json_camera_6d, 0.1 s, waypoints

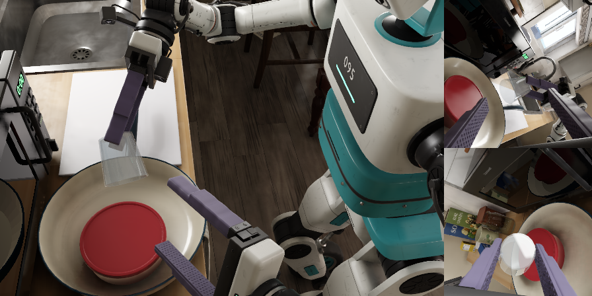R -174 -14 742, -30 93 -20, -14 16 98, 55. L -67 96 614, -66 -47 59, 22 -87 -45, 100. Camera 1641, 1 -67 -74
{"right": {"position": [-0.174, -0.014, 0.742], "rotation": [-0.944, -0.319, -0.081, -0.138, 0.161, 0.977], "gripper": 0.055}, "left": {"position": [-0.067, 0.096, 0.614], "rotation": [-0.720, 0.164, -0.674, 0.219, -0.868, -0.446], "gripper": 0.100}}

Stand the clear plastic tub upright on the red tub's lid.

{"right": {"position": [-0.166, -0.004, 0.729], "rotation": [-0.950, -0.297, 0.090, -0.019, 0.344, 0.939], "gripper": 0.051}, "left": {"position": [-0.097, 0.095, 0.624], "rotation": [-0.748, 0.355, -0.560, 0.056, -0.808, -0.587], "gripper": 0.100}}
